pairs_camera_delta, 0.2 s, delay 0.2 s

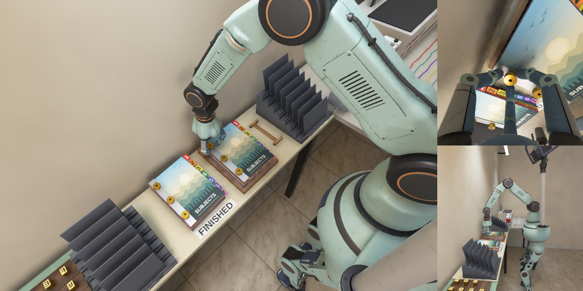R -30 -3 895, 6 56 82, 70 57 -44, 27, tips 0 -22 147, 18 11 146, -19 11 146. Base. Camera 803, -6 -57 -82

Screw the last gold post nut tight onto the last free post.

position x=+0 y=+0 z=+0 rotation rx=-0.1 ry=-0.8 rz=-1.0 grip=-9 thumb thumb_x=+0 thumb_y=+5 thumb_z=+0 index index_x=-4 index_y=-3 index_z=+0 middle middle_x=+4 middle_y=-2 middle_z=+0 | base forward=+0 left=+0 turn_left=+0.0
